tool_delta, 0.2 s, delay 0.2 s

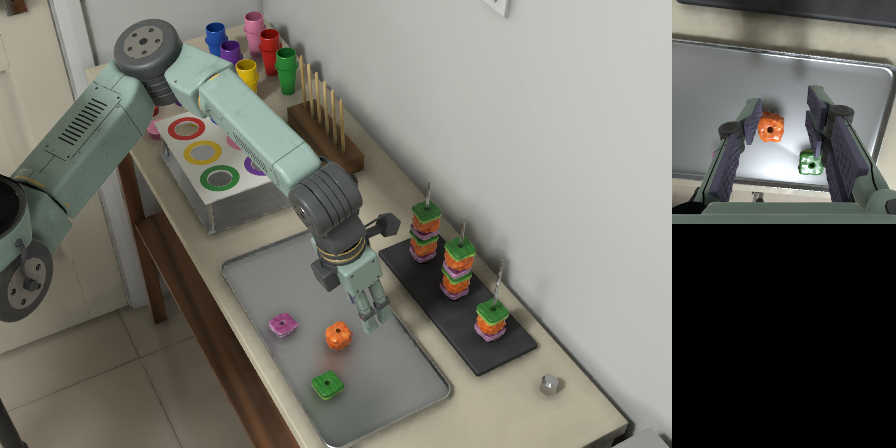R 34 967 817, 21 97 14, 56 0 -83, 44. Base. Camera 1049, 0 70 71, 100 1 0

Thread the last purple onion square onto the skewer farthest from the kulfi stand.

R428436493502498495500 B500500500
